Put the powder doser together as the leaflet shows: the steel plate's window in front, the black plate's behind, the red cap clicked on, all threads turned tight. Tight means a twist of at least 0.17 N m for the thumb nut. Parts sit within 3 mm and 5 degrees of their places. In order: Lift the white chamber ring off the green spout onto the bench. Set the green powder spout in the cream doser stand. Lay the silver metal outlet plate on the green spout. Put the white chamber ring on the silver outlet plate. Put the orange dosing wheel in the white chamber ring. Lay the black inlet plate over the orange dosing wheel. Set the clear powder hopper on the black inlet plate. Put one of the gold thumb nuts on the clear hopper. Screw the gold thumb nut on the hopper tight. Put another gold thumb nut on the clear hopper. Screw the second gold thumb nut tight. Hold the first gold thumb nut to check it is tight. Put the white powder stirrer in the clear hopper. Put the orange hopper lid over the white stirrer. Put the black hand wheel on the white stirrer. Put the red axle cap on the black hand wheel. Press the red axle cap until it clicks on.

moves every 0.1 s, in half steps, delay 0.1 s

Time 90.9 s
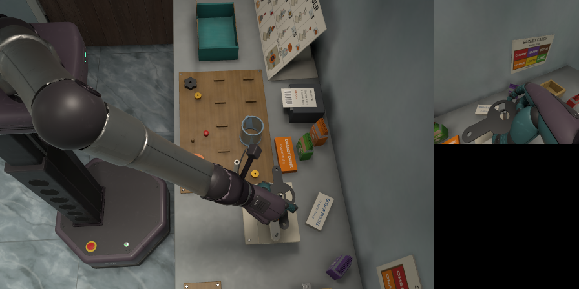C565 R547727318539582543575499434048t515505624i515590625m506545563r490542556l478542551e453616311

R498592501
R497590502
R497576502
R497558502
R498538501
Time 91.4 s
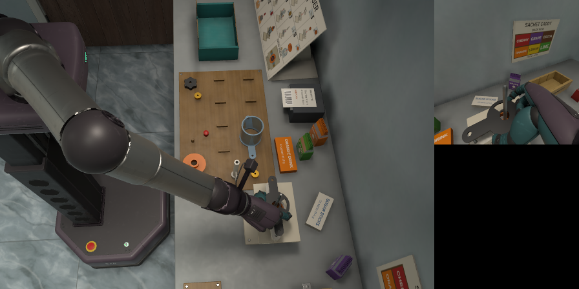C565 R547746318538582543575499434048t515505624i515590625m506545563r490542556l478542551e458631308

R498526501
R498522501
R497520499
R497524502
R498524501
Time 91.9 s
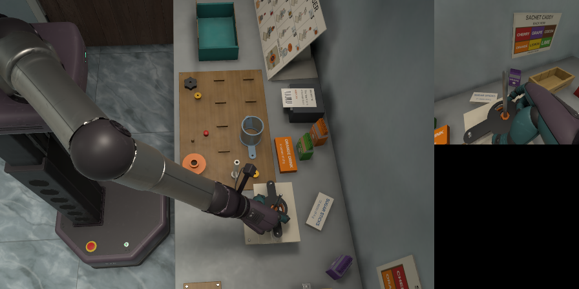C565 R548753318539582543575499434048t515505624i515590625m506545563r490542556l478542551e460638307

R498518501
R498510501t499512500i501489501
Rt500504500i501496500
Rt500499500i500501500
Rt500497500i500503500
Rt500495500i499505500
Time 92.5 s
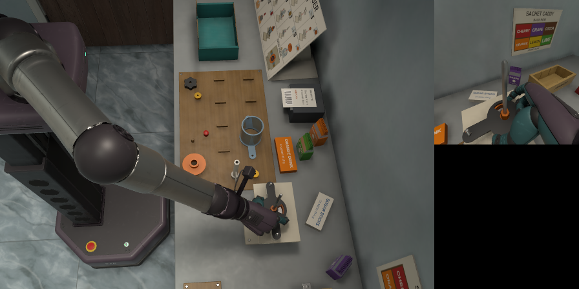C565 R547757318539582543575499434051t515503624i515592625m506545563r490542556l478542551e460641307

Rt500492500i500507500m500499505r500499502l500499501
Rt500495500i500504500m500498507r500498506l501498505
Ri501501500m500499509r500500505l500499504
Rm500500506r500499503l500499503
Rm500501504r500500502l500500502
Rm500500502r500500502
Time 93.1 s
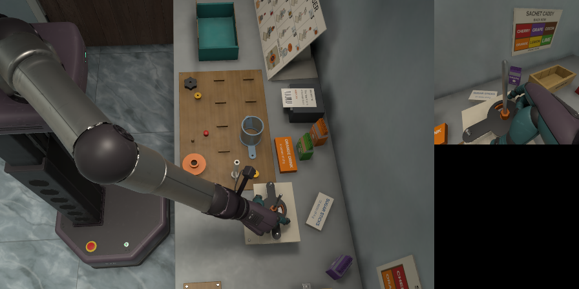C565 R547757318539582543575499434059t515496624i515597625m506543572r490541561l478540555e460641307

Rr500501503
Rm500500501r500500502l500500502
Rr500500502
R496496500
R484484496r500499501l501500501
R466468490r500499501
R442450496
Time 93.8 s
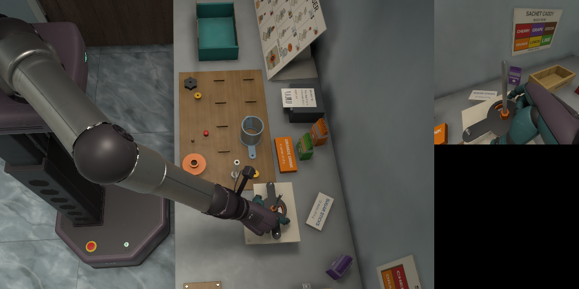C565 R547756318539582543575499434059t515496624i515597625m506544574r490541565l478540559e460641307

R423440515l500499501
R415444549500502500500e493416520
R420456581502504499500
R433476608502508499500
R446492622503510498500
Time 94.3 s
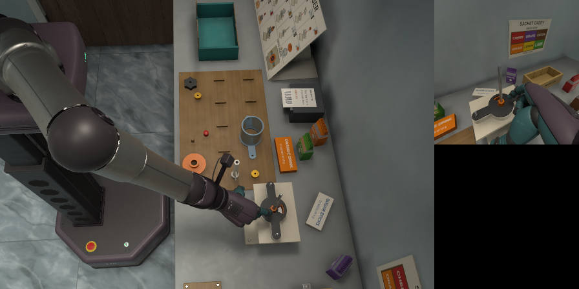C565 R532745323540581542574499433059t515496624i515597625m506544574r490540566l478539560e456625308

R459506628503514498500
R469514629503514498500
R479522630502516496500
R486528631502516496500
R495534630504516495500
